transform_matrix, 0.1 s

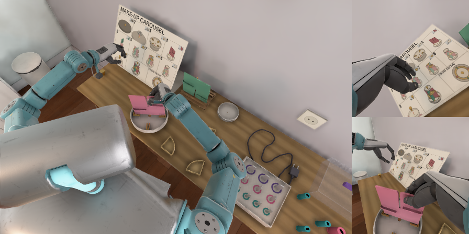R 472 112 193, -12 59 -80, 96 28 6, 0, tips 15 37 124, 24 52 126, 6 53 125. L 603 347 212, 48 -13 -87, -84 22 -50, 17, tips 15 -31 124, 24 -63 125, 7 -63 125. Base. Camera 66 -178 923, 44 19 -88, 41 -91 1
right matrix: -0.258 0.959 -0.117 0.472 0.760 0.277 0.589 0.112 0.597 0.063 -0.800 0.193; gripper: 0.000; thumb: 0.015 0.037 0.124; index: 0.024 0.052 0.126; middle: 0.006 0.053 0.125
left matrix: -0.258 -0.839 0.479 0.603 -0.966 0.222 -0.132 0.347 0.005 -0.497 -0.868 0.212; gripper: 0.017; thumb: 0.015 -0.031 0.124; index: 0.024 -0.063 0.125; middle: 0.007 -0.063 0.125
base: 0.000 0.000 0.000

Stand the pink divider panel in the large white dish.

right matrix: -0.260 0.959 -0.114 0.472 0.764 0.277 0.582 0.114 0.590 0.064 -0.805 0.188; thumb: 0.016 0.046 0.121; index: 0.023 0.047 0.124; middle: 0.006 0.049 0.124
left matrix: -0.259 -0.839 0.479 0.603 -0.966 0.222 -0.133 0.347 0.005 -0.497 -0.868 0.212; index: 0.024 -0.064 0.126; middle: 0.007 -0.064 0.125
